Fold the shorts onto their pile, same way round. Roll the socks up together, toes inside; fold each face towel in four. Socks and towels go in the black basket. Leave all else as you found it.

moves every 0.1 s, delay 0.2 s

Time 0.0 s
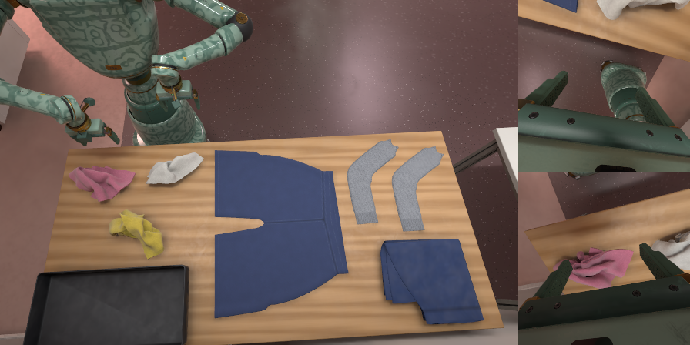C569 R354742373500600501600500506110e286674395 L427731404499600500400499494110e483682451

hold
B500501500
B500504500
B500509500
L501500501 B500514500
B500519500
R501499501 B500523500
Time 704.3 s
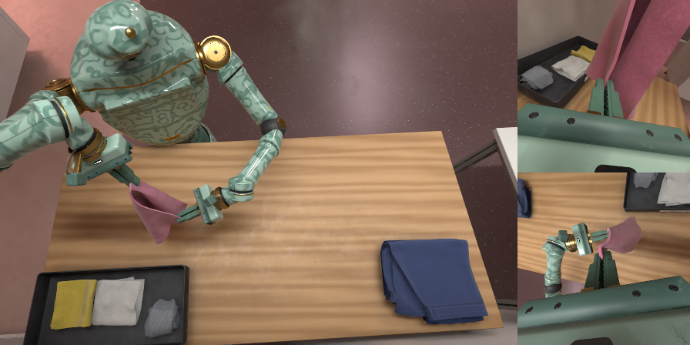C569 R426666306533591476409523465003e344648316 L437719297410526464463500593003e513727380

R507499496499488501500 L526496506503502492500
R507499496499486502500 L528495506504502491500
R507499495499486502500 L527494506504501491500
R507499496498486501500 L527494507503501491500
R507500497498486501500 L526494508503502491500
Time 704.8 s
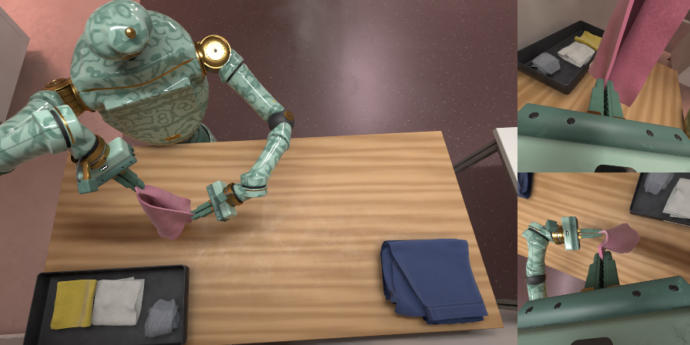C569 R430665304534592481416521449003e347649316 L448718299414539467464500593003e519719382

R506500498498486502500 L525494508503502491500
R506500498499487502500 L524493508503501491500
R505501498498487501500 L523493508503501491500
R505502498498486501500 L523493509503501491500
R505502499498486501500 L522492509503501492500
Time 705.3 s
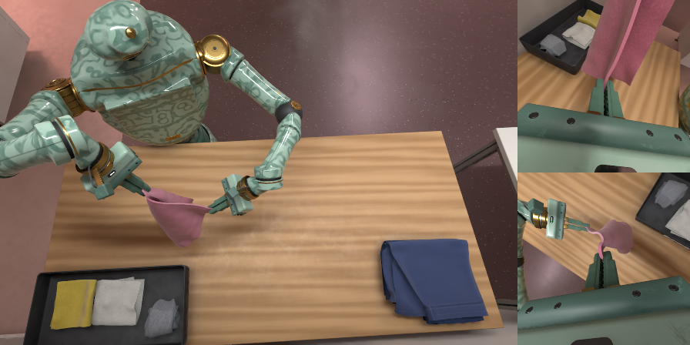C569 R434666302535593489433516428003e350648316 L463714303422555472466500594003e525710384

R505503499498486501500 L522491509503501491500
R505503499498486500500 L521491510503502491500
R504504500498486500500 L520491510504501491500
R504504500498486501500 L520491509504501491500
R504504500498486501500 L519490509503501491500
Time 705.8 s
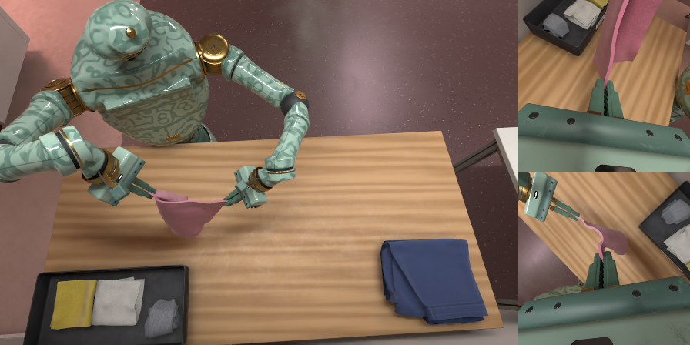C569 R436667301536593495454513412003e353649315 L475710308431569477468501595003e529700386

R504505500498486501500 L520488509503501490500
R503507499498486501500 L520487509504500488500
R503509499498486500500 L518485509504500488500
R503510500498487500500 L517485509504500488500
R503511500497487500500 L518486509504500488500
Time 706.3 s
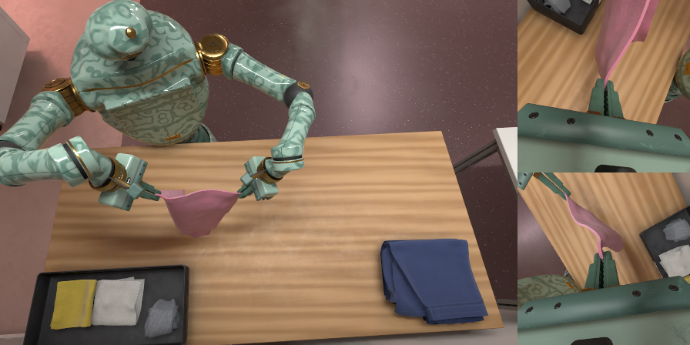C569 R439671300535594501478509403003e355651315 L486704312446582482469500595003e531690387

R503512500497486501500 L517487509504500488500
R503514501498486501500 L515490509504500488500
R504515501498487500500 L514493508504500488500
R505517501497488499500 L514496507504501489500
R505519502496490499500 L513498507504501489500
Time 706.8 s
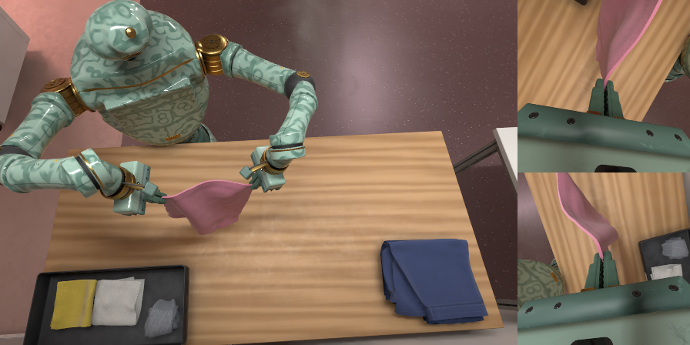C569 R440678300534594506503505400003e357654313 L496698317465593488469500595003e530679387

R505522503496490499500 L512499507504500488500
R506526503497490500500 L511498507504500488500
R507529503497490500500 L510498507504500489500
R507529503496491499500 L510499506503500489500
R506524504497493499500 L507500505503500491500
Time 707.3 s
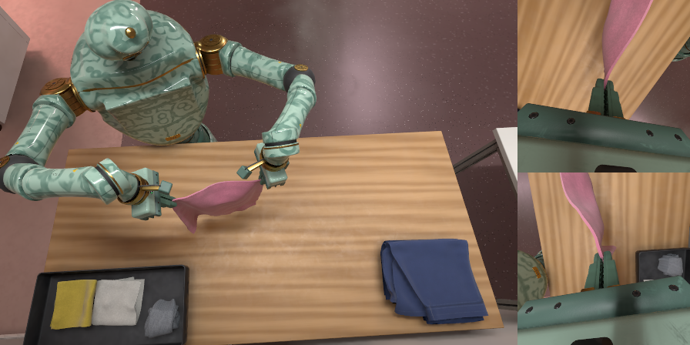C569 R444690301534594506522499402003e357660311 L502697320485599495469500595003e529672387

R503517503498495499500 L504499504502500494500
R501508502 L502499502501500497500
R500502501
R500500501500499500500
hold
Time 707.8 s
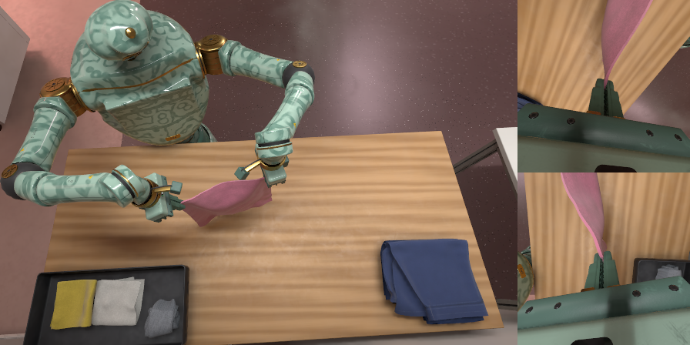C569 R446700302534594506531495405003e357667309 L505697322497600499469500595003e528669387

hold
hold
hold
hold
hold
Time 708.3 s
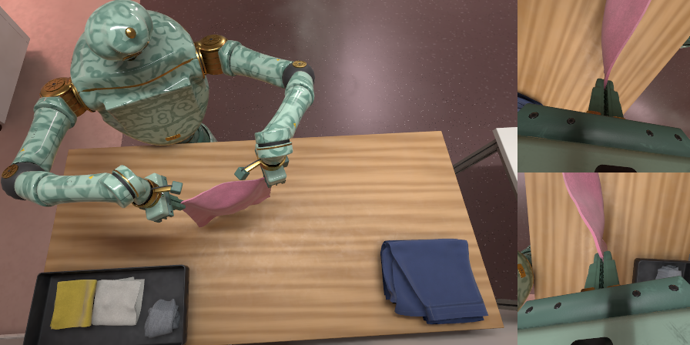C569 R446700302534594506531495405003e357667309 L505697322497600499469500595003e528669387

hold
hold
hold
hold
hold
